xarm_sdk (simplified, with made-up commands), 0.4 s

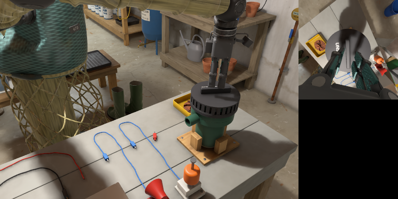R 830 -55 287, 0 0 -100, 20 -98 0, 32. Camera 954 -755 688, -39 72 -57, 89 46 -3
arm.set_servo_cartesian([829.6, -55.4, 286.7, 180.0, 0.0, 11.4])
arm.set_gripper_position(241)

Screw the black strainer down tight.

arm.set_servo_cartesian([829.3, -55.0, 266.7, 180.0, 0.0, 29.6])
